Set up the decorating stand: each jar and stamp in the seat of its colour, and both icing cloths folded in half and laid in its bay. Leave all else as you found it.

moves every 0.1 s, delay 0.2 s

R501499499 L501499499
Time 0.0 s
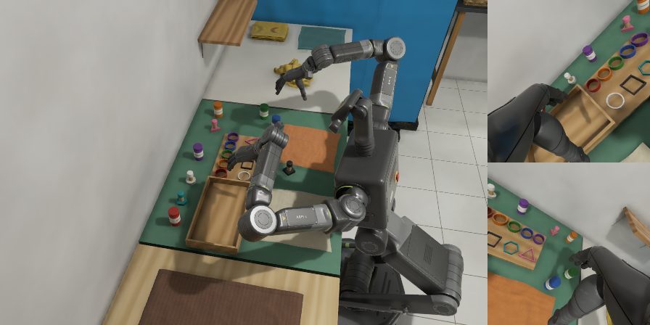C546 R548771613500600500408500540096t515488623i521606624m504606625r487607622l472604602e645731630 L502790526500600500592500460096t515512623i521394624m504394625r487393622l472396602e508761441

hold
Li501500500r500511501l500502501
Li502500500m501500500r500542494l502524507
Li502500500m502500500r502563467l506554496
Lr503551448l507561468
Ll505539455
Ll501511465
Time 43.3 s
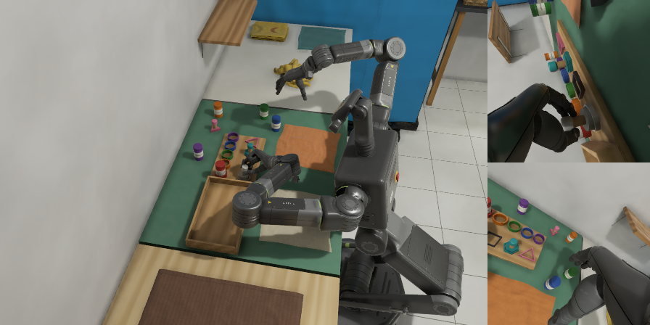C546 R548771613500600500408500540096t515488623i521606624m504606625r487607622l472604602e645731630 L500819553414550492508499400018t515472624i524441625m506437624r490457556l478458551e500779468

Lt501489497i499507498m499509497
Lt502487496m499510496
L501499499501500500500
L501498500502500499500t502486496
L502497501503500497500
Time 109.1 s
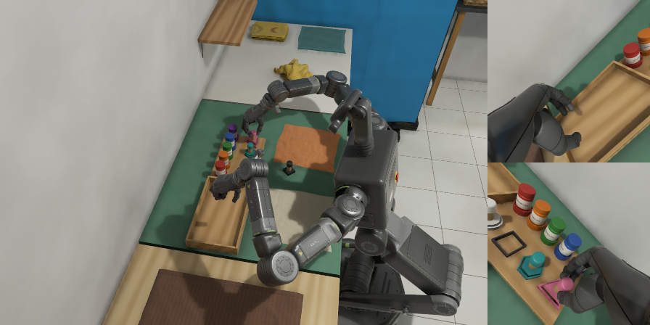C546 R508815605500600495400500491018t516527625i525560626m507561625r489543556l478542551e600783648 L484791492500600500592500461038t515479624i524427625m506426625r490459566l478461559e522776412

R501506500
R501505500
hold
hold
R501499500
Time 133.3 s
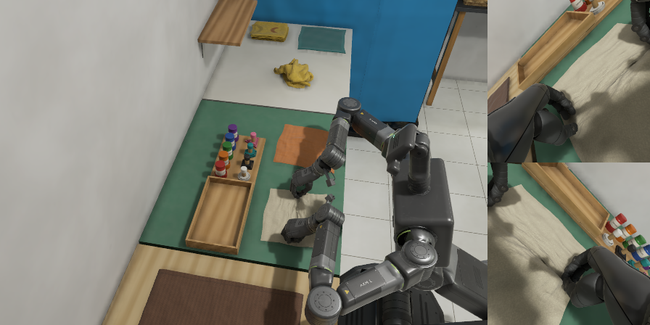C546 R554830527500600500400500501000t517550618i522558623m506551621r491540559l479541554e607785601 L544830475500600500594500465012t515462624i523435625m506436625r490460566l479461559e553787388

Rt501511495r500501499 Lt500493500
Rr500501499l500501499
R501500499t501511495i499490496m500494497 Lt500494499i500501500m500501500
Rt501511495r500501499 Lt502485494i499509498m500509497r500500498l500500499
Rr500501499 L500500499t503475489i498514496m499513495r500500497l500500497
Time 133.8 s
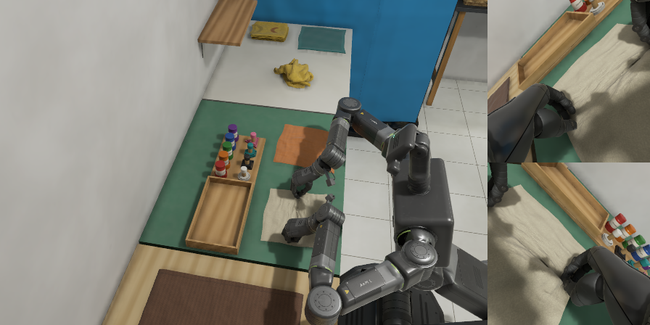C546 R554830527500600500400500501000t517551618i523557624m505547621r490541557l478541551e607785601 L544829475500600500594500465008t515458626i524433626m506437625r490460566l479461559e553787388

R501498499t501511495i498489496m500495498 L500498499t503473486i498516495m499515493l501500497
R501495499r499501499 L501496499t502478489m499513494r500500497l501499497
R501493499t501512494 L501494499t499509502i501497501m501498501r500500502l500500502
R501492499m500495498 L501493500t499506502i500501501m501502501r500500503l500500503
R501491499 L501491500t499505502i500502501m501502501
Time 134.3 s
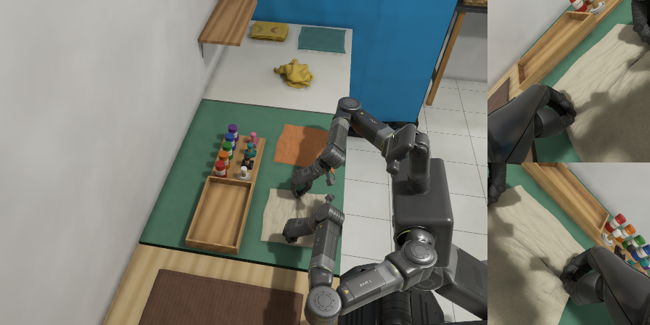C546 R554829527500600500400500501000t517552619i524557624m505546621r490543556l478542551e607784601 L544829475500600500594500465000t516447622i523440624m506444624r490460562l479461556e553787388

R500489499i497488495m500495497 L501489500t499505502i500504501m500504501
R500488500t501512494m500495497 L501488499t499504500i500505500m500505500
R500488500t498490506i499498501m501503504r501498510l501497509 L500488500t499503500i500506500
R501489500t498491506i500497501 L500489500i500507500
R501492500t498493504i499495500m501501503 L501493500t499499499i500502499
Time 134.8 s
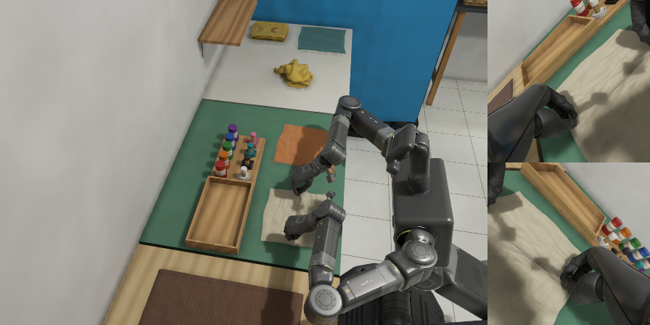C546 R554824527500600500400500501000t517552619i524557625m505545621r490543556l478542551e607782601 L544824475500600500594500465000t516455624i524444626m507447626r490460566l479461559e553785388

Rm501504501l500500502 Lt499495498i499502498m499503499r500500498l500500499
Rt498499500m500503500r500500499l500501498 Lt499496498r500500497l500500498
Rr499500498 Lt499496499r500500497l500500498
Lm500502499r500500498l501500498
Rt497487503i500506501m501514504r500500499 Lt499508502i501491502m501490502l501500499
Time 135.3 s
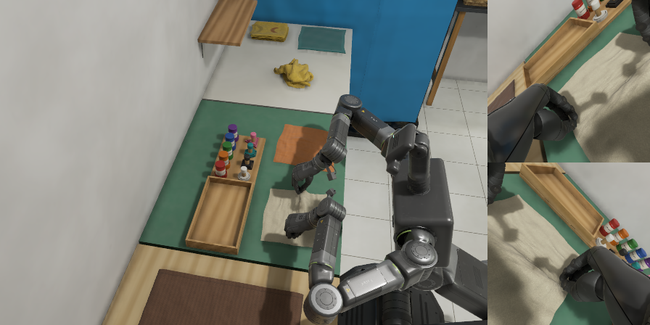C546 R554822527500600500400500501000t518548623i524556626m506546623r491541565l479539559e607781601 L544822475500600500594500465000t516456624i524446625m506449625r490460564l479461558e553783388

R500499500t497461505i502525503m502538507r500500501l500499501 L501499500t499534503i502475504m501466504r500500502l500500501
Rt497446501i501540500m501550504r500500502l500500502 Lt498549501i501459502m501454502
R499499500t500453497i500540496m500544498 L501499501t500547497i500465499m499458498l500500502
Ri498524495l500500501 Li498473495m499475496r500500502l500500502
Ri498514496m499512497 Lt501512497
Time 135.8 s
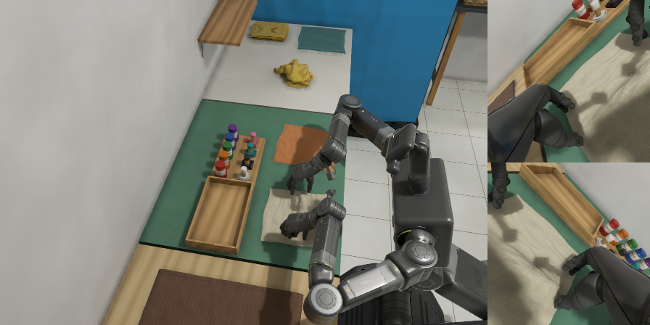C546 R554822527500600500400500501050t515515628i526581629m507580630r490541565l478539559e607781601 L544822475500600500594500465050t515484628i525421629m507419630r490460564l479461558e553783388

R500499500t500496499i499507498 L501499500
Rl501500500 L502499500
R499499500
L501499501
R499499500 L501499501
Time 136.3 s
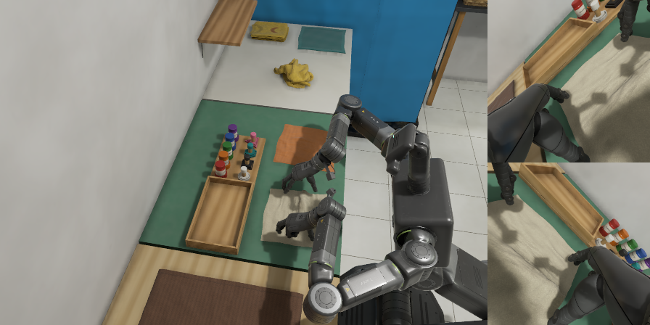C546 R553822528500600500400500501096t515488623i524605625m506606625r490541566l479539560e607781601 L545822475500600500594500465096t515512623i523394624m506394626r490460566l478461559e552783389

hold
R500499500
R500499500 L501499500
hold
R499500500 L501499501
R500502500 L501501500
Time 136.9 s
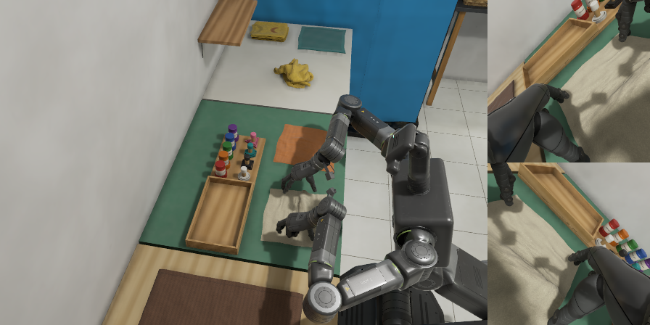C546 R553822528500600500400500501096t515488623i524606624m506606625r490541566l479539560e607781601 L545822476500600500594500465096t515512623i523394624m506394626r490460566l478461559e552783389

R500504500 L501504500
R501505500 L501506499
R501506500 L501506500
R501506499 L501506500
R501507499 L501507500
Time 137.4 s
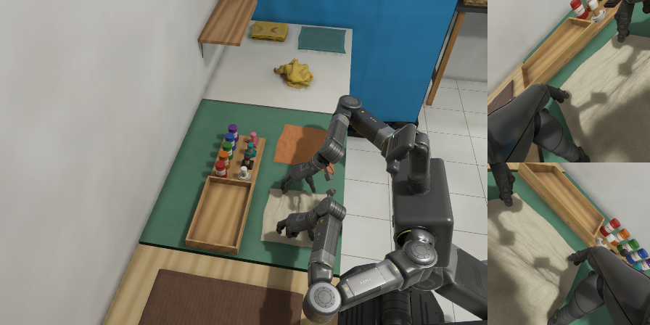C546 R552824528500600500400500501096t515488623i524606624m506606625r490541566l479539560e607782601 L545824476500600500594500465096t515512623i523394624m506394626r490460566l478461559e552784390

R501506499 L501506499
R501506500 L501506499
R501505500 L501506499
R501505500 L501506500
R501503499 L501503500
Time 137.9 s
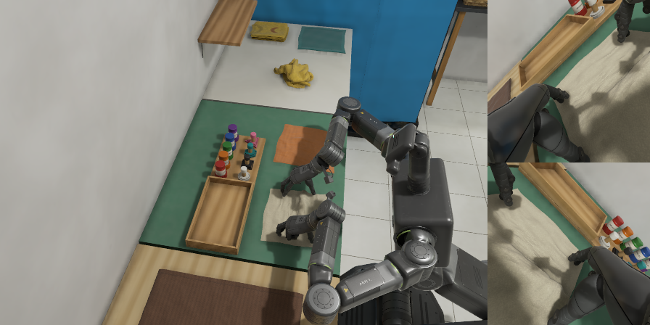C546 R552827528500600500400500501096t515488623i524606624m506606625r490541566l479539560e607784601 L545827476500600500594500465096t515512623i523394624m506394626r490460566l478461559e552786390

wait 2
R501499500
hold
R500500500 L501500500
R500501500 L501501500
R501502500 L501502499
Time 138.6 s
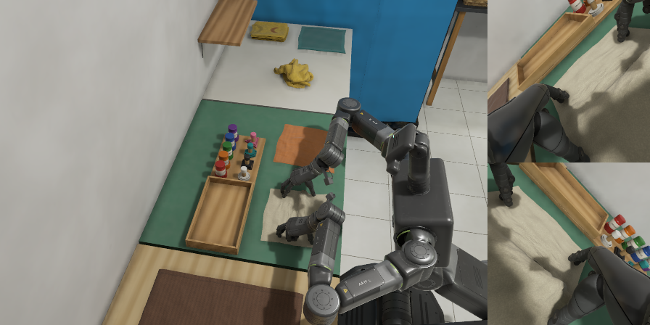C546 R552829528500600500400500501096t515488623i524606624m506606625r490541566l479539560e607785601 L545829476500600500594500465096t515512623i523394624m506394626r490460566l478461559e552787389

R501502500 L500502499
hold
hold
Rt500502501i500498501m500497500 L501501500500500499500t500498501i500502501m500502500
Rt500507501i500492501m500492500 Lt500493501i500508501m500507500
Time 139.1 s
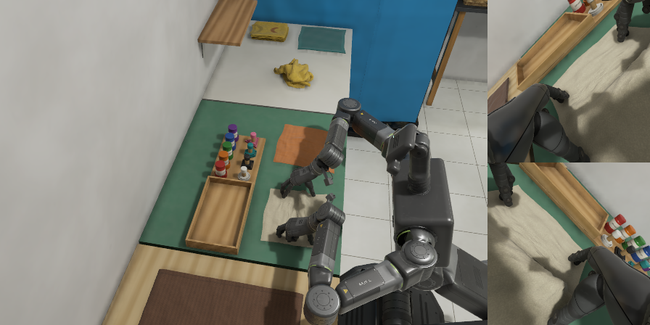C546 R552830528499600500400499501096t515488623i524606624m506607625r490541566l479539560e607786601 L545830476499600500594501465096t515512623i523394624m506394625r490460566l478461559e552788389

Rt500512501i500489501m500488500 Lt500488501i500511501m500512500
Rt500514501i500488500m500487500 L501500499t500486501i500512500m500513500
Ri500489500m500487501 Li500512500m500513501
Rt500503501i500489500m500487501 Li500512500m500513501
Rt500494499i500488500m500487500 Lt500507499i500512500m500512500
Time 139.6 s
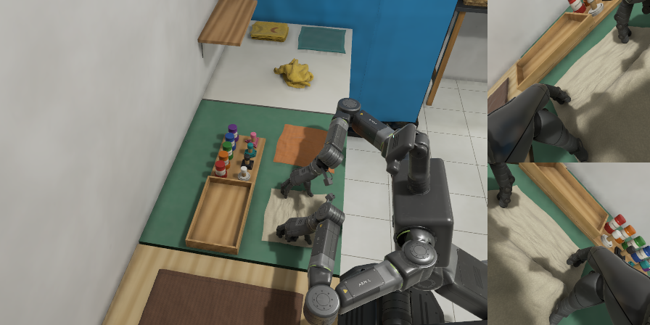C546 R552830528499600500400499501089t515494624i524596626m506601625r490541566l479539560e607786601 L545830476500600501594501465089t515505624i523404625m506398625r490460566l478461559e552788389

Ri500490500 Li500510500m500512500
Rt500511501i500498500m500497500l500500499 Li500505500m500499500
Rt501528500i499494499m499493499r500500497l500500497 Lt500495501i500501500m499501500
Rt502540497i499488498m499488498 Lt500480502i500506499m499507499r500500498l501500498
Rt502535496i499487498m500486498r500500497 Lt501467501i499512498m499515498r500500497
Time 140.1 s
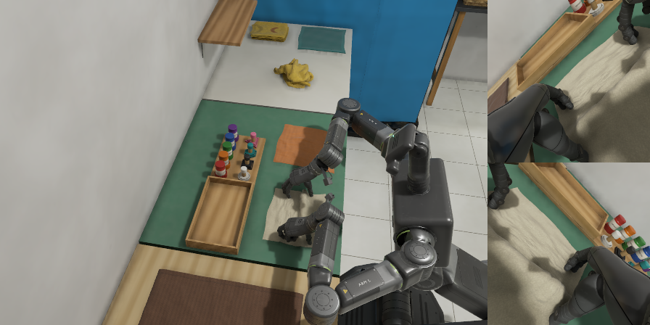C546 R552830528499600500400499501074t515495625i524580626m507587625r490541566l479539559e607786601 L544830476500600501594500465075t515507625i523422625m507412625r490460566l478461559e552788389

Rt503531494i499488498m500488498r500500497l501501498 Lt502465498i499514497m500516497l501500497
Rt500493500i501507502m500500502r500500502l500500502 Lt502469496i499511498m500512498r500500497
Rt499482502r500500504l500499503 Lt502473494i500509498m500508498r500500497l501500497
Rt498477502i502512502 Lt500506499i501493502m500497502r500500503l500500503
Rt499482501i501509501m500504501 Lt499513500i501485503m500493503r500500502
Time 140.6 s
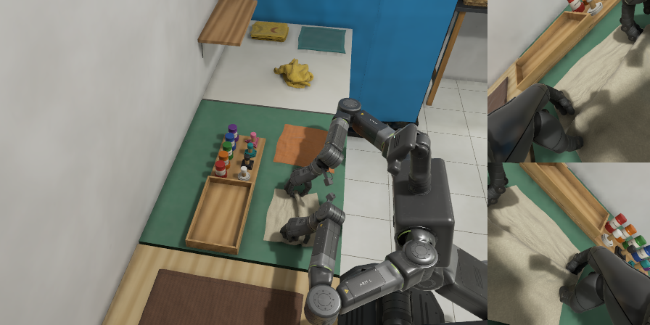C546 R552830528500600500400500501020t516534622i522566623m506572623r490540562l479540556e607786601 L545829476501600500594499465035t515481626i522436623m506427623r490460563l479461557e552788389

Rt499486500i501507500 Lt499518502
Rm501503501 Lt499514501r500500502
Rt500495500i501505500m501503501 Lt500510500i501494501
R500499500t500499501 L500499500i501495501m501498501
Rt500501501 Lt500504500i501495500
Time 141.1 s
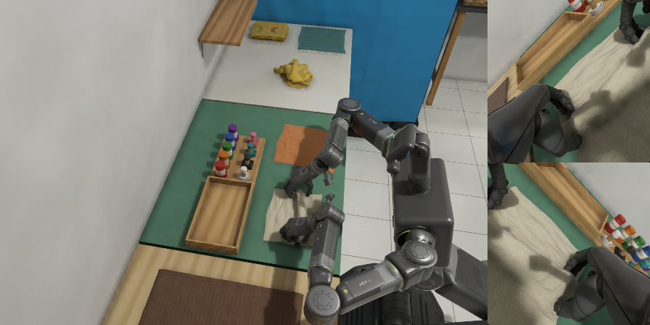C546 R552830528500600500400500501052t514510624i524578625m506576625r490540566l478539559e607786601 L545830476500600500594500465044t515484624i523426625m506424625r490460564l479461559e552788389

Rt500503501i500500501 Lt500499500i501495500
Rt500504500i499497500 L501500500t500495501
Rt501506500i499496500 Lt500494500i499500500m500498500
Rt501506499 Li500502500
Rt501506499 Lt500496500
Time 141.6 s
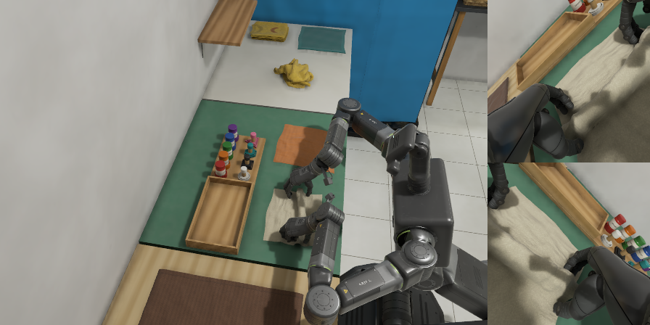C546 R552829528500600500400500501054t515510625i524580626m507577625r490540566l478539559e607785601 L545830476500600500594500465051t515488624i524421625m507424625r490460566l479461560e552788389

Rt500506499m499502500 Li500502500m500498501
Lt500497500
Rt500501500 Li500502500
hold
Lt501498500
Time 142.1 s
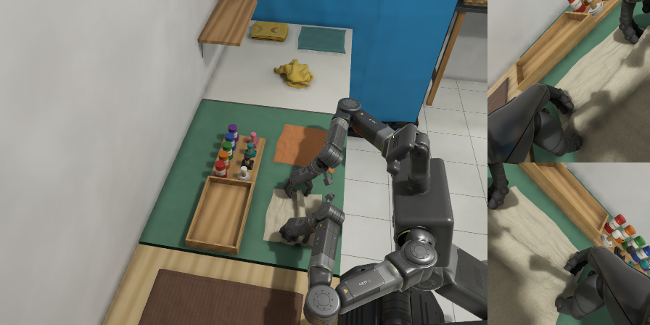C546 R552829528500600500400500501044t515518624i523577626m506578625r490540566l478539559e607785601 L545829476500600500594500465045t515483625i524423625m506423625r490460566l479461560e552788389

hold
R501500499t500494500i500505499m500507500
R502501499t500488500i500513499m500514500
Rt500483500i500518499m500521499
R503501500t500480500i500514501m501524499 Lt500500499
R504501500t500482499i500508500m501521498
R505501499t500486498i500502500
R505500498m500504499 Lt500501500
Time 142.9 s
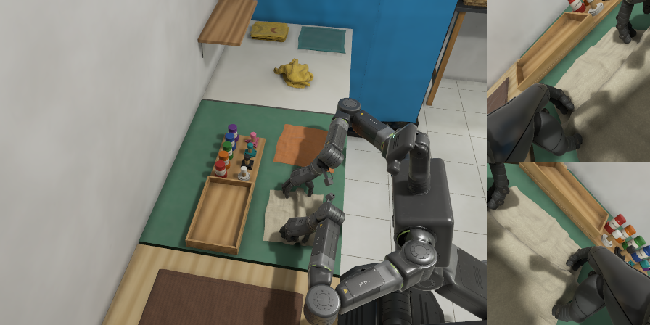C546 R552830528500600500400500501078t515502624i524594625m506596625r490540566l478539559e607786601 L545829476500600500594500465044t515482624i524424625m506423625r490460566l479461560e552788389

R506500498t500505501i500497501m500495502
R506500499t501517503i500493502m500489503r500500498l501501498 Lt500501501
R505500499t501526503i500489502m500486502r500500497
R505500499t501525501i500489501m499486501l501501497 Lm500497500
R505501499r500500497
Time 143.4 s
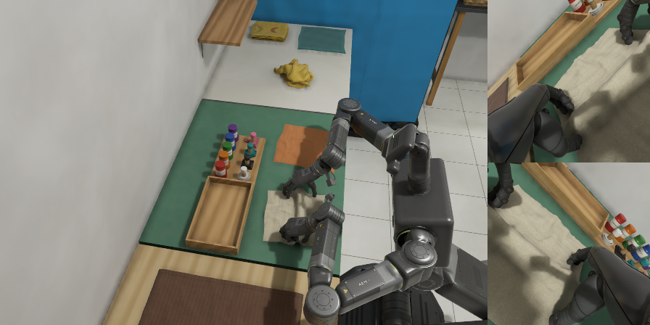C546 R554830527500600500400500501090t515495624i523596626m507605625r490540565l479539559e607786602 L545829476500600500594500465045t515483624i524424625m506423625r490460566l479461560e552788389

R504502499t501512499r500500497l500500498
Rt501506499i500497499m500496500l500500498
Rt501503499r500500497l500500498 Li500499500
Rt501502499i500497499l500501498 Lm500499501
Rt501502500m500496500r500501498 Lt500501500
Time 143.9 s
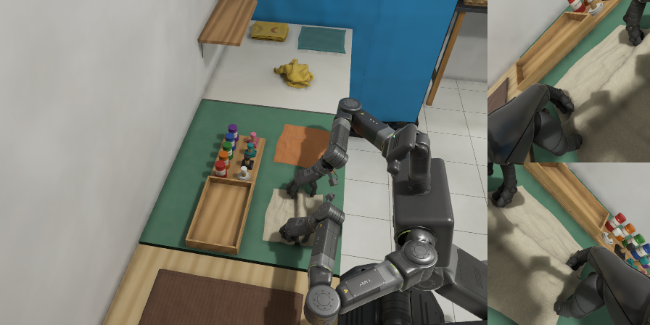C546 R556829527500600500400500501063t514511625i523585626m506593626r490540561l479540555e608786602 L545830476500600500594500465045t515483625i524424625m506422625r490460566l479461560e552788389

Rt501502500
Rt501501500i500499500r500501501l500500501
R501501500t501503500m500495500r500500503l500499502
R501498500t502513499i500494500m500490499
R501495500t502525496i499488499m500485498r499500500l501500500 Lm500499500
R501491499t503533492i499483497m500481497r500501498l501501498
R501489499t502528492i499482497m500483497r500501497
R500489499i499486497m500486497l500501498
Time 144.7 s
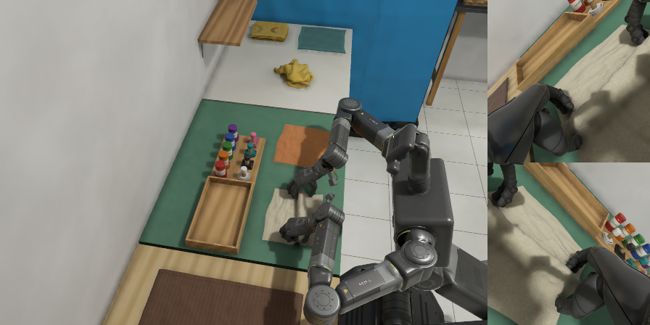C546 R556829527500600500400500501043t516522623i523577625m506583624r490541561l478540555e608785602 L545830476500600500594500465046t515483625i524423625m506423625r490460566l479461560e552788389

R499492500t500504500i500492499m500492499r500501497l500501498 Lt501500499m500499501
R497495500t499495504i500498501m500498502
R496498500t499492504i501499501m500501502
R496499500t499492504m500501502l500500499
R496499500t499494503i501500501 Lt499500501
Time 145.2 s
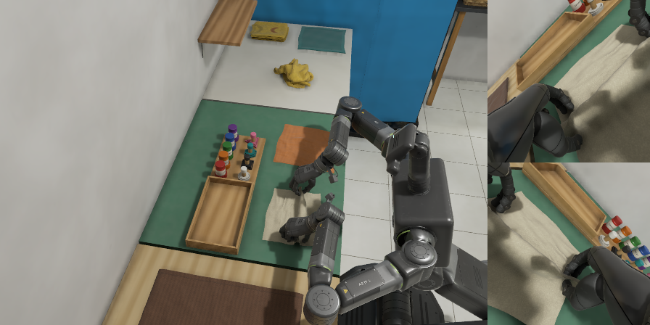C546 R556825527500600500400500501002t517545618i523560623m506565622r490543557l478542551e607784602 L545829476500600500594500465046t515483624i524423625m506423625r490460566l479461560e552788389

R496499500t499495502i500501501m500501501l500500501
R496499500r500499502l501499502
R497500500t500497501r500499503l501499503
R499501500r500499504l501499503
R500503500t500498501r500499503l500499503
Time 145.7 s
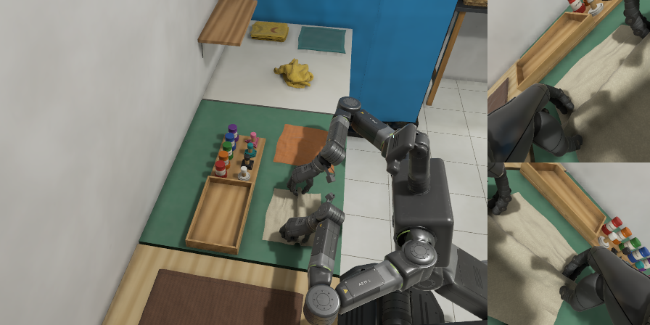C546 R553825527500600500400500501013t515536623i523561625m506567624r490542557l478541552e607784601 L545829476500600500594500465046t515483625i524423625m506423626r490460566l479461560e552788389

R500504500t500498501m500501501r500499503l500499503 Lm499500500
R501506499t500491501i501508501m500502501
R501506499t500487501i501512501m500506501r500500502l500500502
R501504499t500489500r500500502l500500502 Lm501500500
hold
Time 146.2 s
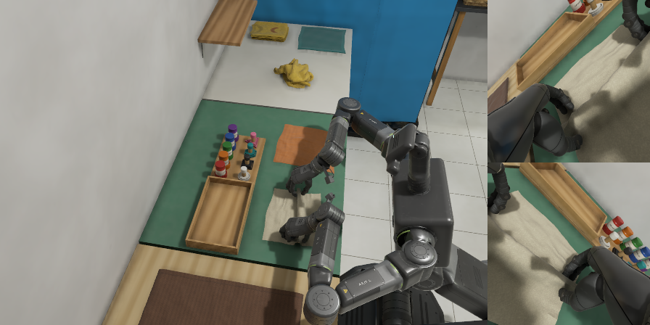C546 R553827528500600500400500501019t515531624i523563625m506568625r490541562l479539556e607785601 L545829476500600500594500465046t515483625i524423625m506423625r490460566l479461560e552788389

Rr500500502l500500502
Rr500500502 L501499500t500500499
Rt500498500i500502500m500502500 Lt500503499i500497500m500496500
R500499500t500493500i500508500m500508500 L501497500t500506499i500495500m500494500
R499499500t500490500i500511500m500511500 L500495500t500505500m500493500
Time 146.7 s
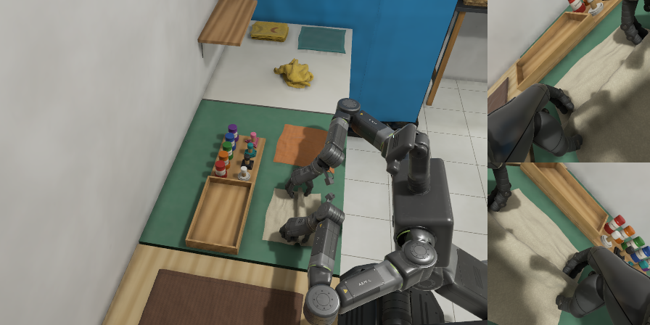C546 R553828527500600500400500501037t515520624i524573626m506573626r490541565l478539559e607786601 L545829476500600500594500465046t515483624i524423625m507423625r490460566l479461560e552788389

R497499500 L498495500500500501500
R497499500 L497497501m499500500
R496499500 Lm500502500
R496499500 L499499501
R496499500 L500499500
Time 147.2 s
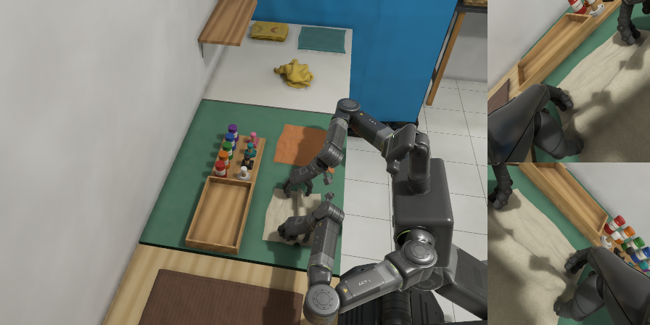C546 R552828528500600500400500501058t515510624i524584626m506584626r490541566l478540559e606786601 L544828476500600500594500465057t515489624i524418625m506417625r490460566l479461560e552787390

R497499500
R499500500 L501500499
R500501499 L501501499
R501502499 L501502499
R501502499 L501502500
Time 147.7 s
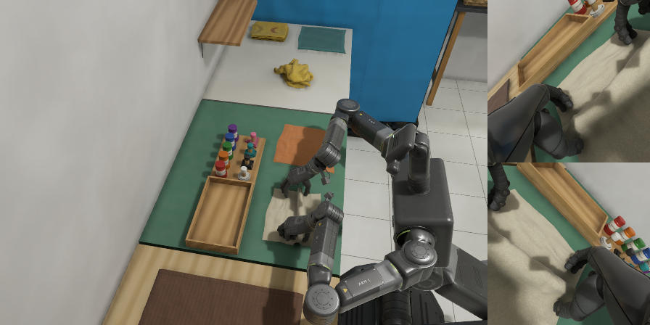C546 R550829528500600500400500501059t515510624i524584626m506584626r490541566l478540559e606786601 L544829477500600500594500465056t515489624i524418625m507418625r490460566l479461560e552787390

R501502500 L501502500
R501501500
hold
hold
R499500500t500504500i500497500m500496500 L499500500t500496500i500503500m500503500
R497500500t500506500i500496500m500495500 L497500501t500495500i500505500m500505500
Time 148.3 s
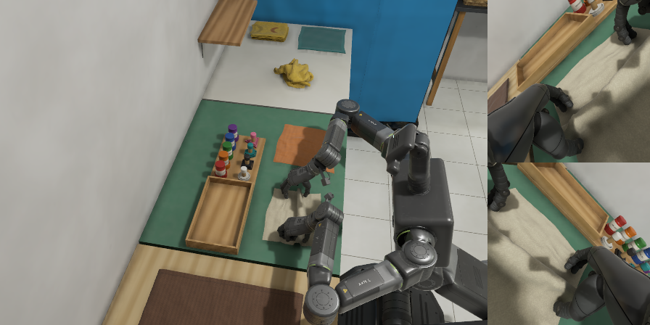C546 R550829528500600500400500501059t515510624i524584626m506584625r490541566l478540559e606787601 L544830477500600500594501465056t515489624i524418625m507418625r490460566l479461560e552788390

R496500500i500495500m500495500 L496500501t500495500i500505500
R497501500t500505500i500495500m500495500 L497500501t500499500i500501500m500501500
Rt500505500i499497500m500497500 Lt501488499i499505499m500505499r500500499l500500499
Rt501519497i499492499m500492498r500500498l501500498 Lt502475495i499511498m499510497r500500497l500500497
R500500500t502531493i498486497m500486496r500500497 Lt503467492i498516497m499515496
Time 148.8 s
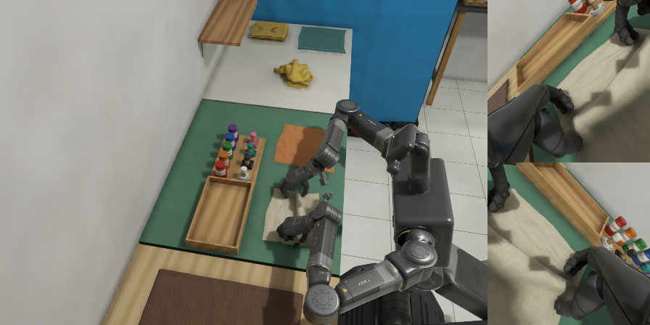C546 R548829528500600500400500501050t515513625i524578626m506579625r490541566l478540559e605787600 L542830477500600500594500465047t515485624i524423625m507423625r490460566l479461560e552788390

Rt503532492i499485497m500485496l501500497 Lt501478494i499512498r500500497
Rt501516496m500491498r500500497 Lt500495500i500506500m500505501r500500497l501499498
Rt499500501i500497500m500496501r499500497l500500498 Lt499507504i501501501l501499498
Rt499492504i501500501m500499502l500500498 Lt499509504r500500497l501499498
Rt499491504i501501502m500500502r500500497l500501498 Lt499507503i500500501m500500501r500500497l500500498
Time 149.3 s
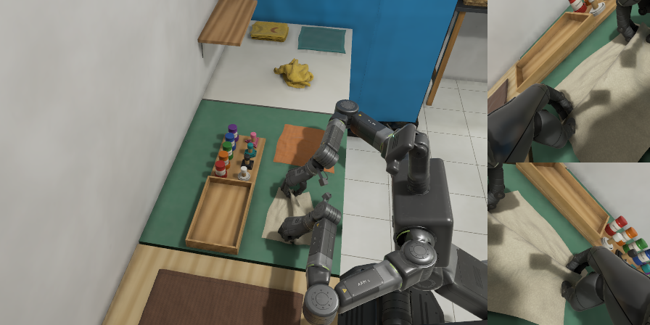C546 R548830528500600500400500501004t517544618i522562623m506564622r491541562l479540556e605787600 L542830477500600500594500465004t517456619i523439623m506437622r491460562l479460556e552788390

Rt499493503l500500498 Lt499504502i500500501
R499501500t499493502i500502501m500502501r500501500l501500500 L499499500t499505501i500498501m500499501r499500500l501500500
R497501500t499491502i500504501m500504501r500501503l501499504 L497499501t499507501i501495501m501496501r500500502l500500502
R496501499t499490502i500505501m500505502r500500504l500499504 L496499501t499509501i501493501m501494501r499499505l500501505
R497500499i500504500m500504501 L497500501t500508501i500493501
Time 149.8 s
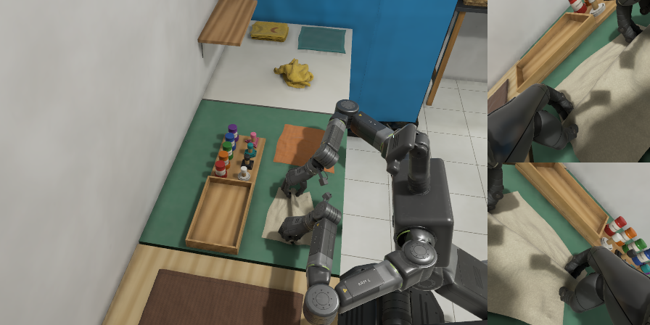C546 R548829528500600500400500501016t516533623i523564625m506564624r490541560l479540554e605787600 L542830477500600500594500465014t515466623i523438625m506437624r490460559l479460554e552788390

R498501500t500492501r500500502l500500502 L499500501t500505501r500500504l500501504
Rt500493501r500500502 Li500495501r500500502l500500502
Rt500493501l500500502 Lt500503501r500500502
Rr500500502l500500501 Li501495501
Rt500493501 Li501496500
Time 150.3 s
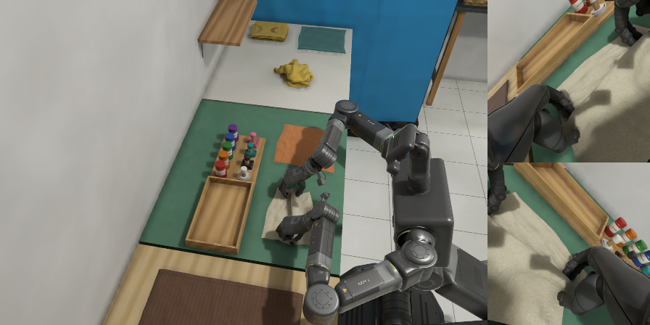C546 R546829528500600500400500501027t515527624i523569625m506569625r490541564l479539558e604787600 L541830478500600500594500465027t515474624i523433625m507432625r490460565l479461559e552788390

Lt501503500i501496500
R501501500t500503500i500496500m500495500 L500500500t500496500i500504500m500504500
R500501500 L499500501i500505500
R498501500t500504500i500496500m500495500 L498500501i500505500m500504500
R497501500t500501500i500501500m500499500 L497500501t500499500i500502500m500500501
R497501500t501513497i500495499m500495498r500500499l501500499 L497501501t502486496i499506498m499505498r500500499l501500499
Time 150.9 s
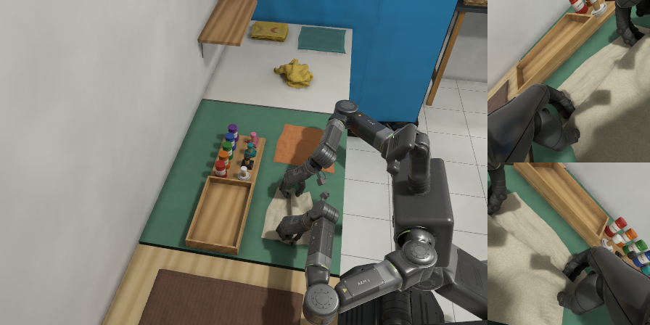C546 R546829528500600500400500501024t515526624i523566625m506565625r490541566l478539559e604787599 L540829478500600500594500465024t514473625i524433626m507435625r490460566l478461560e552788391

Rt502526492i499489497m500489495r500500497l501500497 Lt503474491i498512496m499511495r500500497l501500497
Rt503532488i498486496m499487494 Lt504469488i498514495m499514494
Rt499494502i501503501m500504502r500500502l500500501 Lt502481492m500509497r500500497l501500497
Rt499495502i501503501m500501501r500500502l500500502 Lt501489496i499506499m500505499r500500497l501500497
Rt500502500i500499500m500497500r499500499l500501499 Lt501493497i499505499m500503499
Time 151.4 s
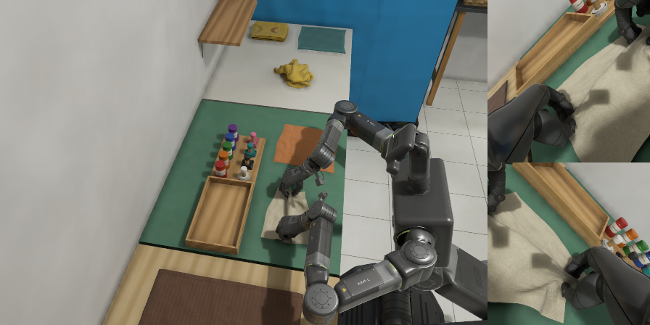C546 R545830528500600500400500501000t516543620i522557623m506557622r490541563l479539557e604787599 L539830478500600500594500465000t516456620i523442623m506444622r490460563l479461557e552789391

Rl501500497 Lt500496500i500504500m500502500r500500497l500500498
Rt500503500i500498500m500498500r500500497l501500497 Lt499500501i500503500m500501501r500499497l500500498
Rt500499501r500500497l500500498 Lt499502501i500502500m500500501l500500498
Rt500497501i500501500m500500501l500500498 Lt499503501r500499498l500499498
Ri500501501r500501497l500501498 Lt499504501i500501500r500499499l500499499
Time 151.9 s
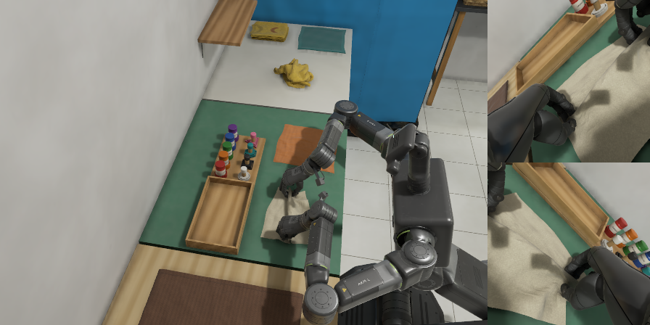C546 R545830528500600500400500501002t516540622i523558624m506557624r490540562l479539556e604787599 L539830478500600500594500465000t516456621i523442624m506443624r490460559l479461553e552788391

Rt500502500i500498500m500497499r500501499l500501499 Lt500497499i500503499m500503499r500499501l500499501
Rt501513495i499492498m500492496 Lt501486495i499508497m500507497
Rt503524489i498486494m499487493r500501499l500501499 Lt503476489i498513495m499512495r499499500l500499500
Rt503524488i498487495m499487493r500501498l500501498 Lm499511494r499499498l500499499
Rr500501497 Lt503477488m499512494l500499498
Lt503477488i497513495
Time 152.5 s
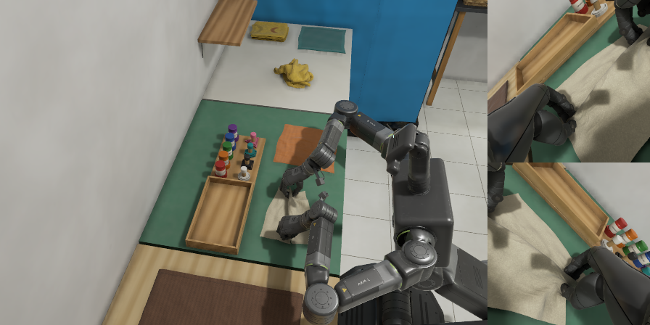C546 R545829528500600500400500501000t516541622i523555624m506556624r490541560l478541554e604787599 L539830478500600500594500465000t516457622i523444624m506445624r490458559l478459553e552789391

Rt503524488m500486493l500500499 Lt503477488i497514495r500499499
Rt503524489i497488495r499501499
Lt503476488i497514494
Rm498485493 Li497514494m501511495
Rt503525488i498487495
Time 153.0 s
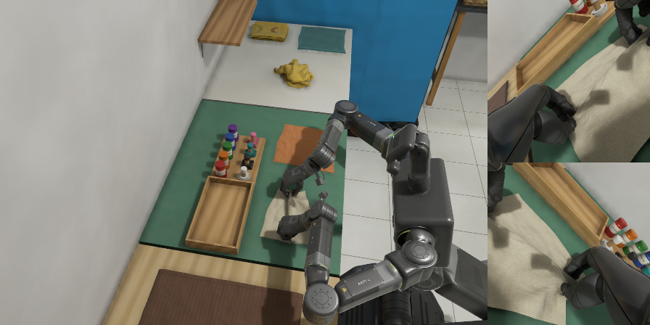C546 R545829528500600500400500501000t516541622i524555624m507556624r490542557l478541552e604787599 L539830478500600500594500465000t516456622i523444625m505447623r490457556l478458551e552788391

hold
Rm499485492 Lt502475487i497515494
Ri498487494 Lm497512494
Rm500485492 L501498500
R500499499 L501496500
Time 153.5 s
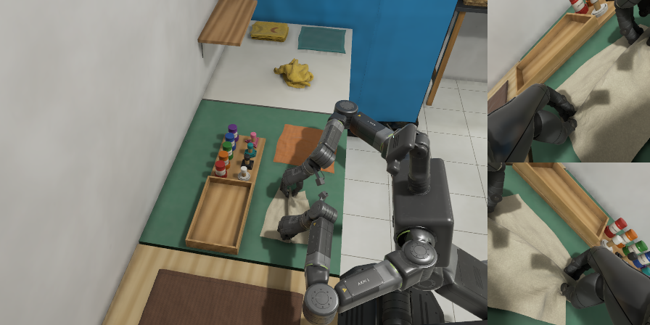C546 R545829528500600500400500501000t516541622i523555624m505556625r489543556l478541551e604787599 L539830478500600500594500465000t517456622i524444625m508447624r490457556l478458551e552788391

R500498499 L501493500
R501497499t502526488i496487495 L501491499
R501495500t502526487 L501488499500500500500
R501494500i497486494 L501487499
R501493500t502527487m496484492 L500485500
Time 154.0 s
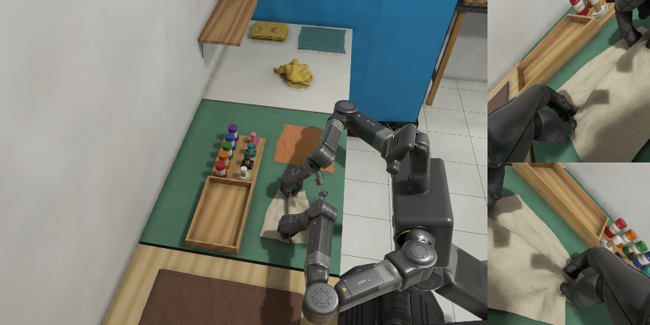C546 R545829528500600500400500501000t517541622i524555624m509556625r489543556l478541551e604787599 L539828478500600500594500465000t517457622i523444625m506447624r490457556l478458551e552788391

R501493499 L501486500
R501493499 L501486500
R500493499 L501487500
R500494500i496487494 L500489500e500491501
R500495500m496483491 L500492500
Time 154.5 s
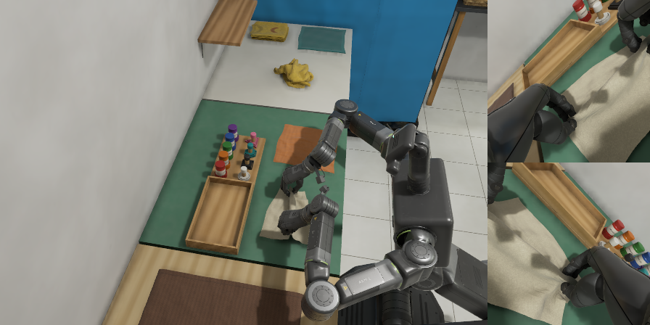C546 R545827528500600500400500501000t516543622i524554624m509556626r489543556l478541551e604785599 L539822478500600500594500465000t517457622i523444625m506447624r490457556l478458551e551784391

hold
Ri497486494 L501498499
hold
hold
hold
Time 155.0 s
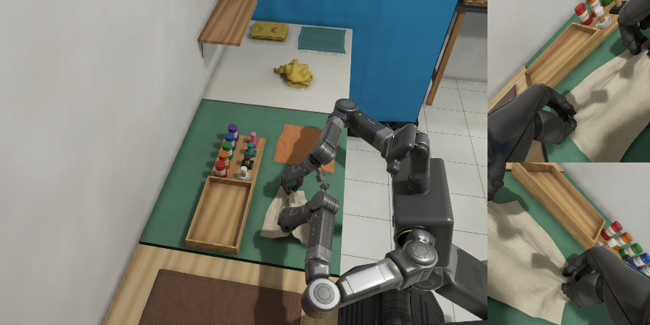C546 R545825528500600500400500501000t515543622i524554624m501553625r489543556l478541551e604785599 L539819478500600500594500465000t517457622i523444625m506447624r490457556l478458551e551782392

hold
hold
R501495499 L501495500
R501491499 L501491500
R501485500 L501485500
R501483500 L501481499500501500500
